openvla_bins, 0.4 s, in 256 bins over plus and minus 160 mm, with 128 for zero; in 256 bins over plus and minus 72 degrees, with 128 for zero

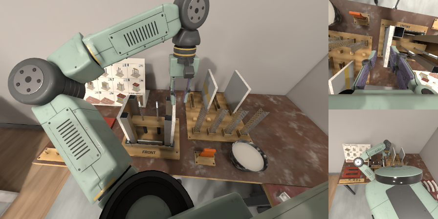R 56 -44 420, -1 77 64, -100 3 -6, 34. Base. Head -17 47. Camera 529, 0 -68 -73

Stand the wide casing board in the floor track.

184 107 151 136 85 89 73 128 128 128 128 128
